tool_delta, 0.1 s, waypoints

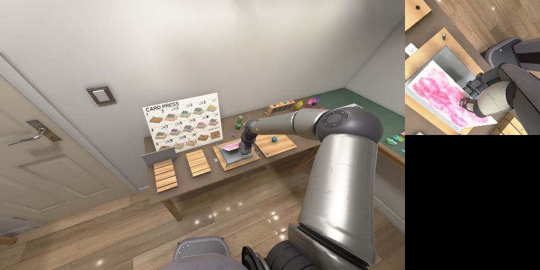R 205 590 433, -20 74 64, 22 67 -71, 4, tips 11 30 104, 18 47 105, 4 47 105, -8 36 47. Base. Head -5 49. Camera 1496, 0 75 66, 100 0 0

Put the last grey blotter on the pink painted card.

R500500499500500500513t501494500i501508500m501507500r500497505 B500500500 E503499
